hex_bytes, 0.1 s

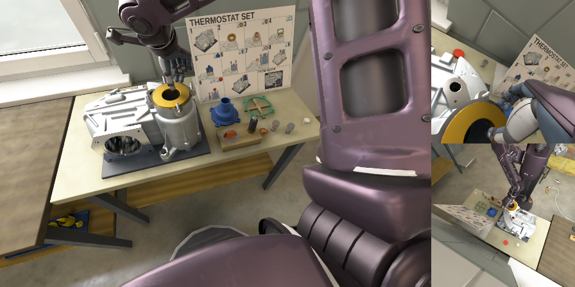R -109 301 400, 2 98 -19, 18 18 97, 36, tips 13 15 105, 20 64 105, 5 64 105, -8 34 55, -18 34 49. Base. Head -20 57. Camera 1223, 0 84 55, 100 0 0

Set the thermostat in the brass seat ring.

8027FF7F88008008008CF800800800800800800800800800800800800800800800800800800800800
